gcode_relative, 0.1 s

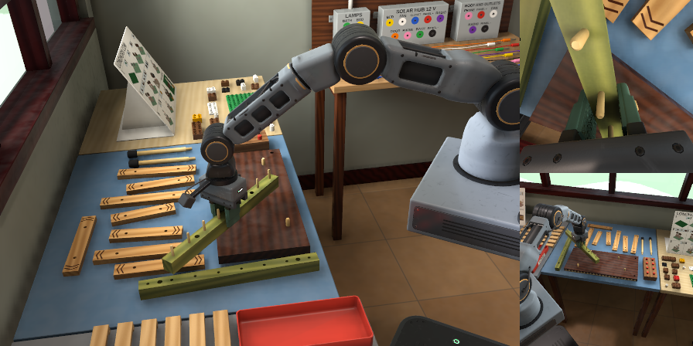R 566 289 87, -1 0 -100, 100 -9 -1, 28. Base. Camera -37 1102 805, 45 -73 -52, -86 -50 -5

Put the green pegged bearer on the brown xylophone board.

G91 G1 X11.0 Y-20.0 Z0.0 A0.2 B0.2 C4.9 S0.2
